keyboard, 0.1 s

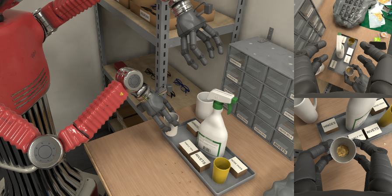R 85 661 783, 61 79 7, 11 0 -99, 38, tips 19 -27 146, 18 28 146, -18 27 146, -18 -27 146. L 182 395 761, 48 77 -42, -66 1 -75, 74, tips 18 45 146, 18 -45 147, -18 -45 146, -18 45 146. Camera 1519, 0 58 81, 100 0 0

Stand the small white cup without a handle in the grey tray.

R> d11 f2 w9 q1 x15
